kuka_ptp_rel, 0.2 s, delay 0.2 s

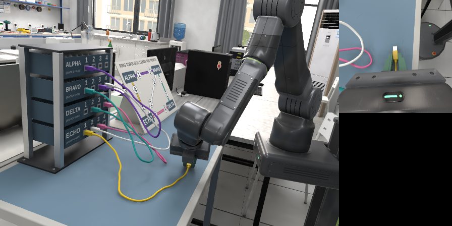R joints -55 55 85 -20 71 157, 415 277 19, -1 -57 -82, -100 0 1, 14. Torso joints 480. Camera 374 1061 414, 15 -94 -29, -98 -18 11

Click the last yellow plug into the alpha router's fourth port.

PTP_REL {A1 -0.02, A2 -0.58, A3 0.00, A4 0.08, A5 0.55, A6 -0.20}
GRIP(0.4)
